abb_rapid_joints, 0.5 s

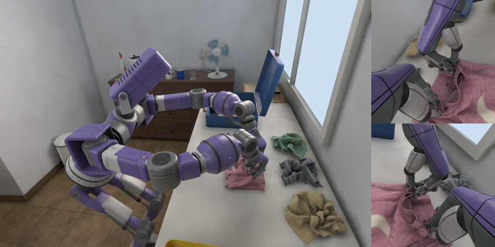R joints 130 24 -93 66 99 -60 5, 659 -41 61, -17 3 -99, 77 62 -11, 0, tips 13 42 123, 22 50 126, 4 55 123, -12 47 122. L joints 126 24 -85 65 94 -65 4, 661 49 60, -17 -1 -99, -77 63 13, 0, tips 15 -37 125, 21 -52 126, 5 -52 124, -13 -47 122. Torso joints 284. Base. Camera 589 -750 690, -23 84 -49, 97 22 -7
T_ROB_R: MoveAbsJ [130.3,24.2,-92.7,66.4,99.0,-60.4,5.0], vmax, fine, tool0;
T_ROB_R: g_MoveTo 0.0;
T_ROB_R: Set_thumb [12.7,42.0,123.4];
T_ROB_R: Set_index [22.2,50.0,125.6];
T_ROB_R: Set_middle [4.0,54.7,123.0];
T_ROB_R: Set_ring [-12.2,47.5,121.9];
T_ROB_L: MoveAbsJ [126.4,24.4,-85.2,65.4,93.5,-65.1,3.6], vmax, fine, tool0;
T_ROB_L: g_MoveTo 0.0;
T_ROB_L: Set_thumb [15.4,-37.0,124.8];
T_ROB_L: Set_index [21.4,-51.6,126.0];
T_ROB_L: Set_middle [5.0,-52.0,123.9];
T_ROB_L: Set_ring [-12.8,-47.1,121.9];
Set_torso [283.7];
Set_base [0.0,0.0,0.0];

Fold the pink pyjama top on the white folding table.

T_ROB_R: MoveAbsJ [135.6,32.4,-94.4,84.3,96.1,-58.6,17.4], vmax, fine, tool0;
T_ROB_R: Set_thumb [19.9,75.3,105.5];
T_ROB_R: Set_index [17.9,26.6,113.7];
T_ROB_R: Set_middle [4.5,48.6,120.7];
T_ROB_R: Set_ring [-12.9,47.9,121.8];
T_ROB_L: MoveAbsJ [130.6,33.0,-86.7,83.7,91.9,-63.7,16.1], vmax, fine, tool0;
T_ROB_L: Set_thumb [20.1,-74.8,104.7];
T_ROB_L: Set_index [18.3,-26.7,113.7];
T_ROB_L: Set_middle [4.7,-45.3,120.4];
T_ROB_L: Set_ring [-12.8,-47.5,121.9];
Set_torso [282.7];
Set_base [-0.1,0.0,0.0];
